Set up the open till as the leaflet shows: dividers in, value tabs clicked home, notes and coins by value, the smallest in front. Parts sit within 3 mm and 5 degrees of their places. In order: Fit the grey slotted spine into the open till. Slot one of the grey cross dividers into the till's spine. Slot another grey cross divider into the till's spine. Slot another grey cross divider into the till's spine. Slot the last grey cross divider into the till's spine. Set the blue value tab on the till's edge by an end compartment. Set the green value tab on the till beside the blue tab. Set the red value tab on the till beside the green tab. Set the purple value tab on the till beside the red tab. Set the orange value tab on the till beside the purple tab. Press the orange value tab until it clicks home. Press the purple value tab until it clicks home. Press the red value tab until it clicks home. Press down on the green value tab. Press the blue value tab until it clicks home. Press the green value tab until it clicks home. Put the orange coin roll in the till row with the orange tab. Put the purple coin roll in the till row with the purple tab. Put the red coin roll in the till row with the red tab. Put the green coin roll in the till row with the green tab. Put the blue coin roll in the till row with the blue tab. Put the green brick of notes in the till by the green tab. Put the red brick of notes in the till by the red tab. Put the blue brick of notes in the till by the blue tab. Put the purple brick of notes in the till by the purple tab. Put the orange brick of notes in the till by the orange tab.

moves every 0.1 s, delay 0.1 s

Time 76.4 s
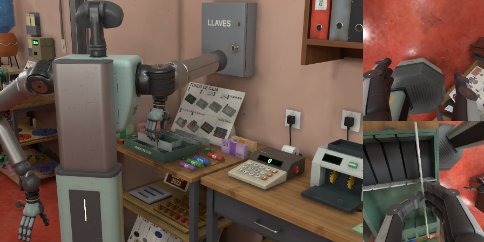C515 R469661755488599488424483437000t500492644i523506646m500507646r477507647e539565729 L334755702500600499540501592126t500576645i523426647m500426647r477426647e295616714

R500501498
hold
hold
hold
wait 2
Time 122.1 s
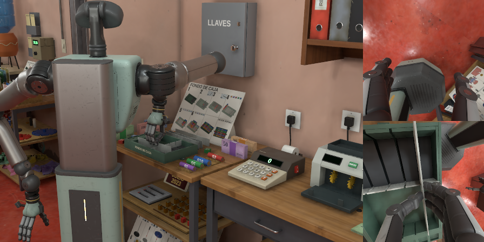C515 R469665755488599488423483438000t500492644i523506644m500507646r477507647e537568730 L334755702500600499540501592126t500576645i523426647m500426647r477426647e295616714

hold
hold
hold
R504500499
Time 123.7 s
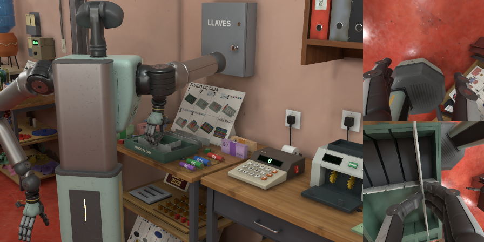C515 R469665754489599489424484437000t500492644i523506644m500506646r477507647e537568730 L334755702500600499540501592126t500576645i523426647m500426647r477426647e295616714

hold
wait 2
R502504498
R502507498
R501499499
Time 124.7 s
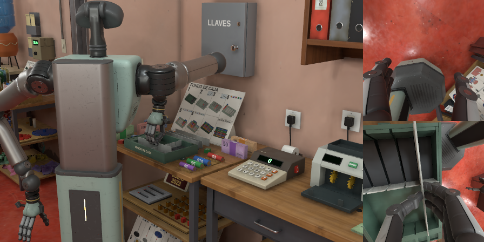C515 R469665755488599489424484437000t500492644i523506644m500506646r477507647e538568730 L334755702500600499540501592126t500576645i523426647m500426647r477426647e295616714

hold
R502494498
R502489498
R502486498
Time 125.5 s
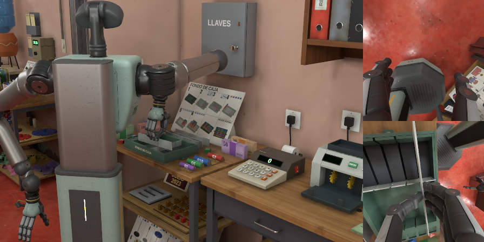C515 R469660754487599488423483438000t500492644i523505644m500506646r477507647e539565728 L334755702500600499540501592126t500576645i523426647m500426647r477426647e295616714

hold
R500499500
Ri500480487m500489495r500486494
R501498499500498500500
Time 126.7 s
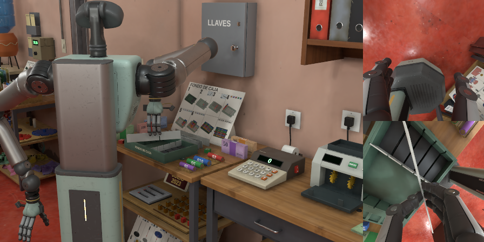C515 R469653755501599483496483402000t500492644i523503643m500506646r477509648e527552734 L334755702500600499540501592126t500576645i523426647m500426647r477426647e295616714

R497498500500453500500
R497498501501452500500
R497499501500452500500i500481488r500485493
R497500502500452500500
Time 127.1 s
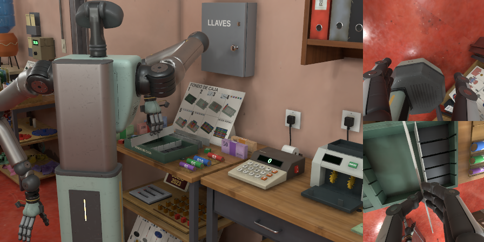C515 R468652755511599487555483418000t500492644i523503643m500506646r477509648e518546737 L334755702500600499540501592126t500576645i523426647m500426647r477426647e295616714

R498501501500453501500e487490501
R498502500500452501500
R498502500501453501500
R499503500501453501500e503499498
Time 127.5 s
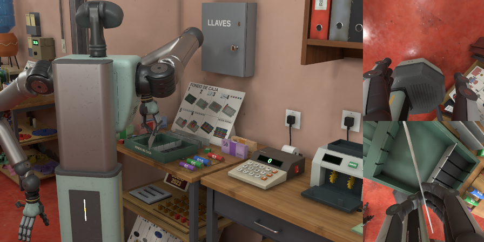C515 R466653757517599498596483476000t500492644i523503643m500506646r477509648e513542738 L334755702500600499540501592126t500576645i523426647m500426647r477426647e295616714

R500504500500454501500
R500505499500458501500
R500505499500470500500
R500506498500483500500
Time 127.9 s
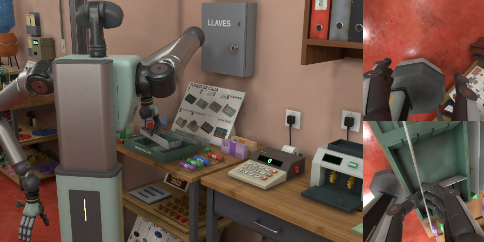C515 R465655757513599510585484550000t500492644i523503643m500506646r477509648e515541737 L334755702500600499540501592126t500576645i523426647m500426647r477426647e295616714

R501504498500493500500
R501501499
hold
hold
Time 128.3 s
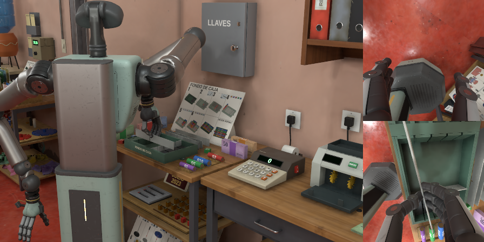C515 R465657757511599512576483563000t500492644i523503643m500506646r477509648e515542737 L334755702500600499540501592126t500576645i523426647m500426647r477426647e295616714

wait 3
R501492499500504500500
R501485499500511500500
R501486499500526500500
R501491499499541501500
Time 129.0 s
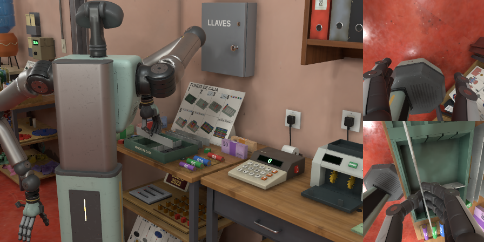C515 R465653757512599511581484557000t500492644i523503643m500506646r477509648e515540736 L334755702500600499540501592126t500576645i523426647m500426647r477426647e295616714

R501495500498548501500e496506504
R502497500498550501500e499506503
R502497499499552501500i500482489m500490496r500484493
R503497498500552501500
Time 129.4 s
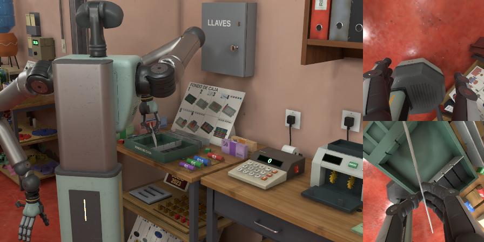C515 R465651757514599501599486503000t500492644i523503643m500506646r477509648e515542737 L334755702500600499540501592126t500576645i523426647m500426647r477426647e295616714

R504499497500551501500
R504500497500551501500
R504502496500551501500e519513494
R503503496500550501500e520514493
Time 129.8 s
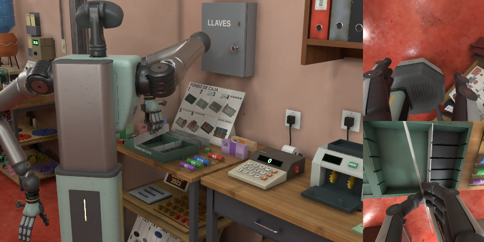C515 R467651756507599490565487425000t500492644i523503643m500507647r477509648e522548736 L334755702500600499540501592126t500576645i523426647m500426647r477426647e295616714

R504503496501551501500e522514491
R504503497501551501500e523514489
R503504496501551501500e523514488
R503505497501551501500e518514489
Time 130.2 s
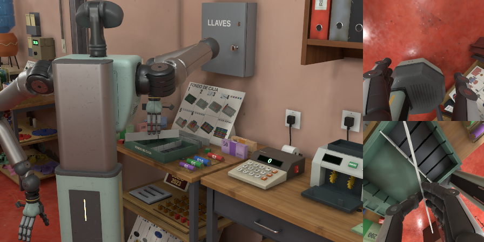C515 R468652755498599488504489401000t500492644i523503643m500507647r477509648e531554732 L334754702500600499540501592126t500576645i523426647m500426647r477426647e295616714

R502505497502550500500
R501506497502545500500
R501507498501532500500
R501507499500518500500
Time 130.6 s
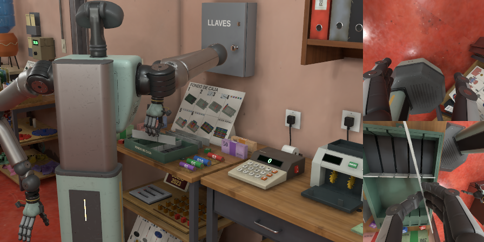C515 R468654755490599496434490425000t500492644i523503643m500507647r477509648e539559727 L334754702500600499540501592126t500576645i523426647m500426647r477426647e295616714

R500504499500508500500
hold
hold
R501499499
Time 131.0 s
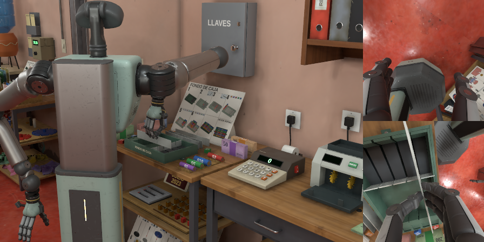C515 R468657754489599498418490443000t500492644i523503643m500507647r477509648e539562727 L334755702500600499540501592126t500576645i523426647m500426647r477426647e295616714

Rt500522488r500483492
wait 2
R501503499501501500500
R501507498502502500500
R501507498
R500505498
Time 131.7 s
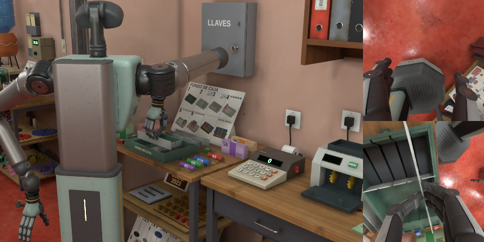C515 R469658754489599500417491444000t500492644i523503643m500507647r477509648e540563727 L334755702500600499540501592126t500576645i523426647m500426647r477426647e295616714

R501503500
R502501502i500483490
R503500501
R502500499
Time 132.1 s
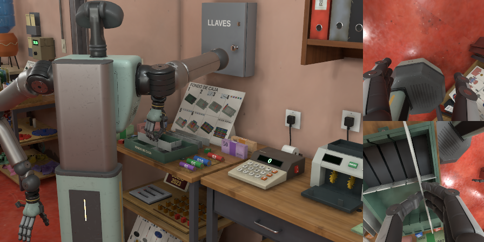C515 R469660755489599500417491445000t500492644i523503643m500507647r477509648e540564727 L334755702500600499540501592126t500576645i523426647m500426647r477426647e295616714

R501501497
R499501497
R497500497
R497500498
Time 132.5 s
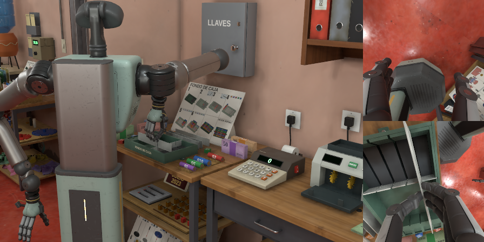C515 R469661754489599500417491445000t500492644i523503643m500506646r477509648e540564727 L334755702500600499540501592126t500576645i523426647m500426647r477426647e295616714

R499500499
R500500501
R502500502
R503501502
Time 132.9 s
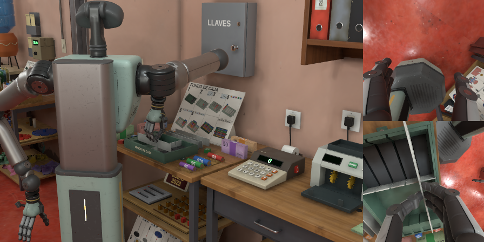C515 R468661754489599500417491445000t500492644i523503643m500506647r477509648e540564728 L334754702500600499540501592126t500576645i523426647m500426647r477426647e295616714

R502501500
R501500498
R500500498
hold
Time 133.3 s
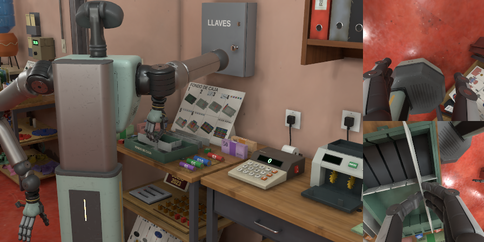C515 R469661755489599500417491445000t500492644i523503643m500506647r477509648e540565727 L334755702500600499540501592126t500576645i523426647m500426647r477426647e295616714

R500500499
Re498497501
hold
R500499499
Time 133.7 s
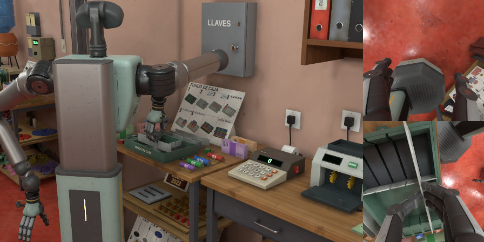C515 R469662755489599500417491445000t500491644i523503643m500506647r477509648e540564727 L334755702500600499540501592126t500576645i523426647m500426647r477426647e295616714

hold
hold
R500501499
R500503499
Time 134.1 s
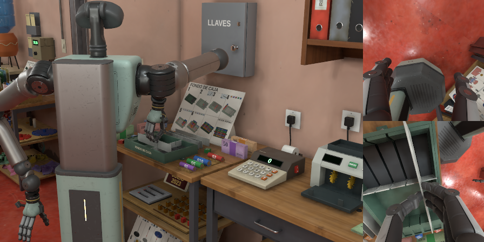C515 R469662755489599500417491445000t500491644i523503643m500506647r477509648e540564727 L334754702500600499540501592126t500576645i523426647m500426647r477426647e295616714

R500504499
R500505499i500484491r500482491
R500505499
R501505499
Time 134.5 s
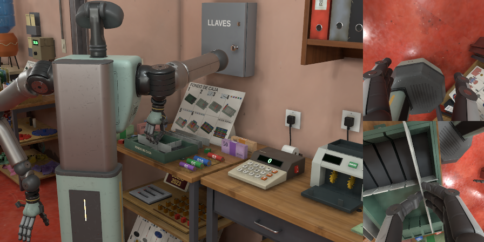C515 R469663755489599500417491445000t500491644i523503643m500506647r477509648e539565728 L334754702500600499540501592126t500576645i523426647m500426647r477426647e295616714

R501505499
R500505499
R500505499
R500505500
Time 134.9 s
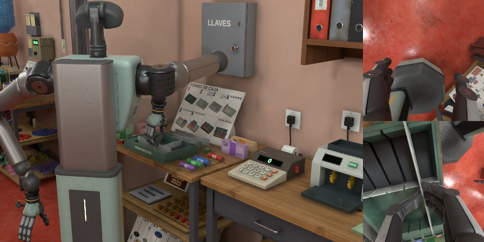C515 R469666754489599500417491444000t500491644i523503643m500506647r477509647e539567728 L334755702500600499540501592126t500576645i523426647m500426647r477426647e295616714

R501499499
R501499499
hold
hold
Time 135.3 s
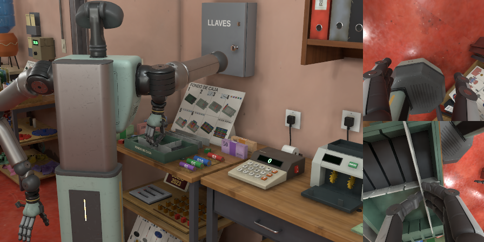C515 R469666754489599500417491444000t500491645i523503643m500506647r477509647e539567728 L334755702500600499540501592126t500576645i523426647m500426647r477426647e295616714

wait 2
Ri500485492r500483492
Rt500511495i500493496m500495498r500492496
Rt500499500i500499500m500500501r500499500
Ri500501500m500501500r500501500
hold
Rt500500499i500501499m500501499r500501499
Rt500499500i500502500m500502500r500501500
Rt500496500i500504500m500504500r500504500
Rt500496500r500503500
Rt500498500i500504501m500502500
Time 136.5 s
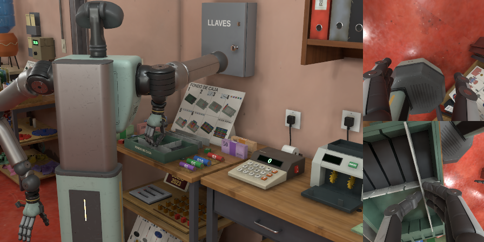C515 R469666755489599500417491445005t500488645i523507643m500510647r477513648e539567728 L334755702500600499540501592126t500576645i523426647m500426647r477426647e295616714

Ri500501501
hold
hold
hold
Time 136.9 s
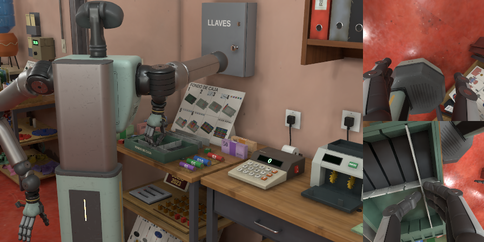C515 R469666754489599500417491445008t500486645i523508644m500512647r477514648e539567728 L334755702500600499540501592126t500576645i523426647m500426647r477426647e295616714

Ri500500499
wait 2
R504493504t500501500i500504503r500497499
R510486510500499500500t500502499i500506503m500499499
R520486522t500505498i500503502m500497499r500495498
R530489534500498500500t500500501i500500501m500501500r500499500
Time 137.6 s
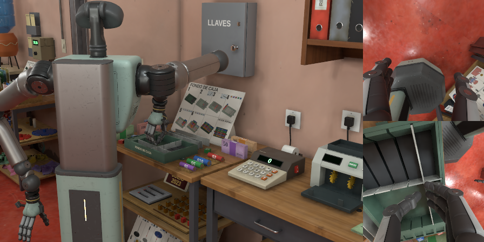C515 R471664757489599500418491444007t500487645i523511645m500511647r477513647e540565727 L334755702500600499540501592126t500576645i523426647m500426647r477426647e295616714

R537493541499496499500t500499501m500501500
R540495544499496498500e494493504
R539495545499496498500e491491507
R539495545499495498500
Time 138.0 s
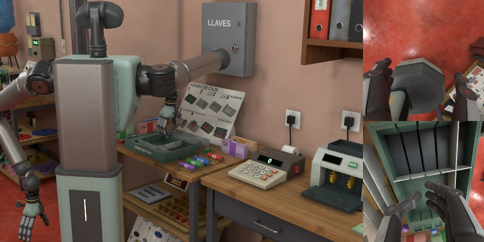C515 R486660774491600498420491441006t500487645i523512646m500511646r477512647e541563726 L334754702500600499540501592126t500576645i523426647m500426647r477426647e295616714

R539497544500495498500
R539499544500496498500
R536501540500497498500
R530503534
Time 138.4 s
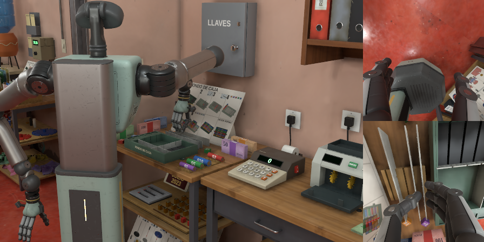C515 R501659791493600496424492436007t500487645i523511646m500512646r477512647e534562732 L334755702500600499540501592126t500576645i523426647m500426647r477426647e295616714

R520506521501499499500
R510507509
R503505502
hold
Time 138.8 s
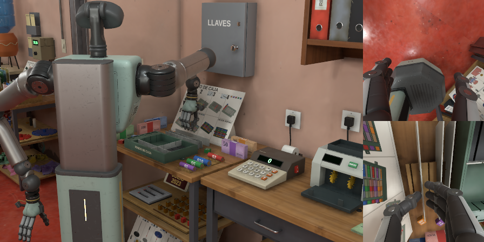C515 R512662804494600495426492434007t500487645i523511646m500512646r477512647e527564737 L334755702500600499540501592126t500576645i523426647m500426647r477426647e295616714

hold
hold
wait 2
R501499498
hold
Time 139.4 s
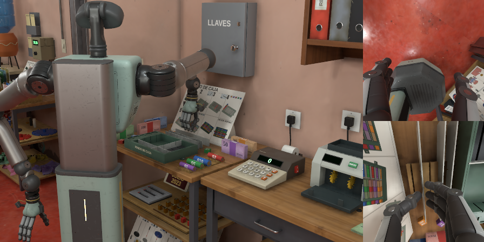C515 R512662804494600496425493434007t500487645i523511646m500512646r477512647e527565737 L334755702500600499540501592126t500576645i523426647m500426647r477426647e295616714

hold
R500499499
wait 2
R501507498500501500500
R501514497500502500500
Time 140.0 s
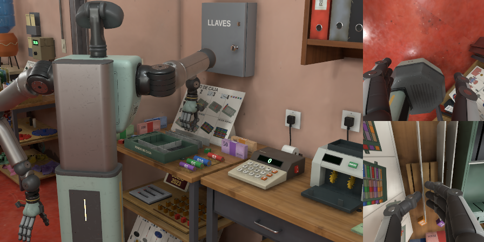C515 R512662804494600496425493434007t500487645i523511646m500512646r477512647e527565737 L334755702500600499540501592126t500576645i523426647m500426647r477426647e295616714

R501516497
R500513498
R500508498
R500502499
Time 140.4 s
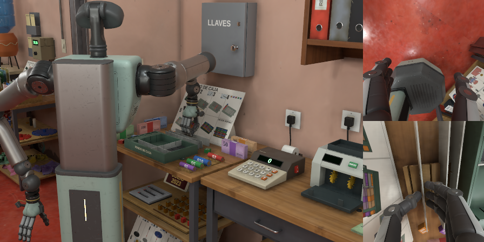C515 R512669804494600496424493435007t500487645i523511646m500512646r477512647e527569738 L334755702500600499540501592126t500576645i523426647m500426647r477426647e295616714

hold
hold
R500499500500499500500t500502500i500499500m500499500r500497500
R500499501500498500500t500505500i500495500m500496500r500494500
hold
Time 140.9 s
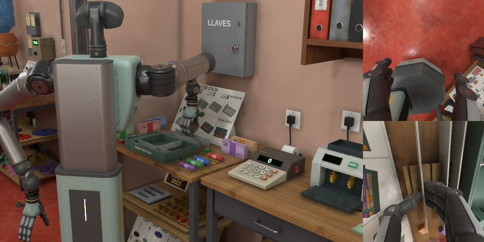C515 R512669804494600496425493435006t500487645i523511646m500511646r477511647e526569738 L334755702500600499540501592126t500576645i523426647m500426647r477426647e295616714

Rt500505500i500495500m500496500r500495499
R500499499t500500499i500500499m500496500r500499499
R501498499t500506497i500497498m500498499r500496498
R501492498500501500500t500516492i500492496m500493497r500491496
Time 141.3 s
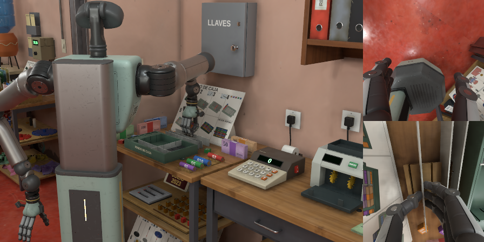C515 R512669804494600496425493434000t500490646i523508647m500508647r477507647e526569738 L334755702500600499540501592126t500576645i523426647m500426647r477426647e295616714

R500484496500502500500t500525486i500487495m500489495r500486494
R497473493t500527484i500486494m500487494r500484493
R492467488i500486494e506478493
R478473476499500501500m500487493e511480489
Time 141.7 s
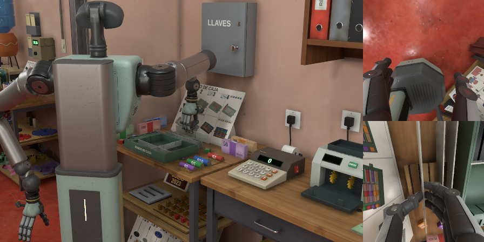C515 R512663803494600496424493435000t500492644i523507646m500507646r477506647e528565737 L334755702500600499540501592126t500576645i523426647m500426647r477426647e295616714

R464483463e516488486
R458490456498499502500e516495487
R457494454e512498490
R456496454498500502500e507499494
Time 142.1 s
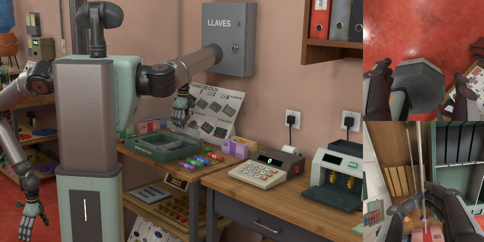C515 R498654789493600495425491435000t500492644i523507646m500507646r477506647e535559730 L334754702500600499540501592126t500576645i523426647m500426647r477426647e295616714

R456496455498500502500e502494497
R459498458498499502500e497491500
R466503463e495497503
R478508477e497503504
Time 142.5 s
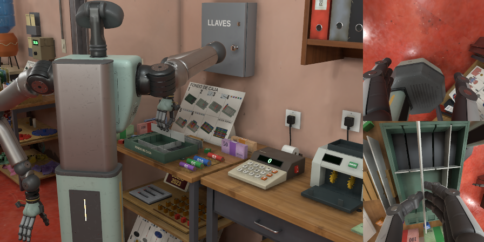C515 R479653770491599493425489434000t500492644i523507646m500507646r477506647e537556728 L334755702500600499540501592126t500576645i523426647m500426647r477426647e295616714

R491510490499500501500
R498507496
hold
hold
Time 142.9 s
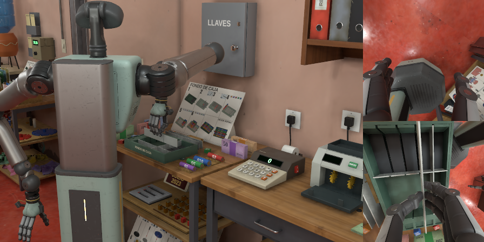C515 R473656764491599492426487434000t500492644i523507646m500507646r477506647e535558730 L334755702500600499540501592126t500576645i523426647m500426647r477426647e295616714

hold
hold
hold
hold
R501503500
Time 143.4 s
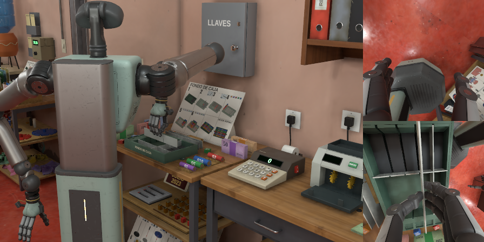C515 R473656764490599492426487434000t500492644i523507646m500507646r477506647e535558730 L334755702500600499540501592126t500576645i523426647m500426647r477426647e295616714

R501506500500499501500
R501506499
R500504499501499500500
R501503500
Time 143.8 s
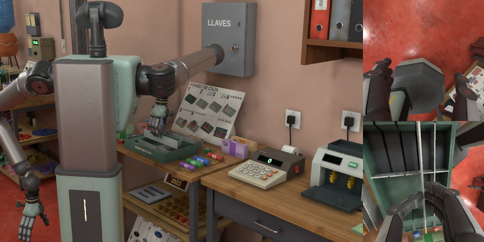C515 R473659764489599491427486434000t500492644i523507646m500507646r477506647e536559730 L334755702500600499540501592126t500576645i523426647m500426647r477426647e295616714

R502501501500500500500
R503500500
R503500498
R501501497
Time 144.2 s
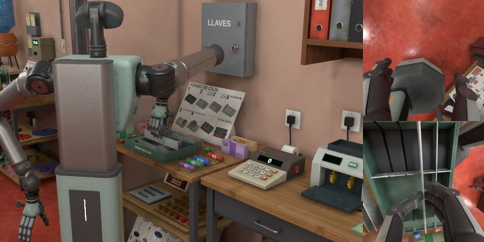C515 R473659765490599492427487433000t500492644i523507646m500507646r477506647e535560730 L334755702500600499540501592126t500576645i523426647m500426647r477426647e295616714

R498501496
R497500497
R497500498
R499500500
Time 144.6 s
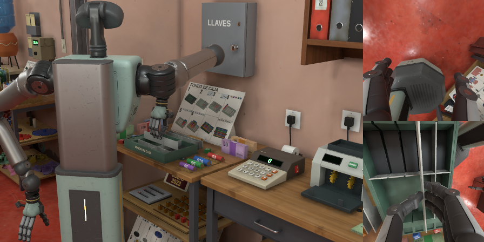C515 R473660764490599492427487433000t500492644i523507646m500507646r477506647e535560730 L334755702500600499540501592126t500576645i523426647m500426647r477426647e295616714

R500501502
R502501503
R503501503
R502502501
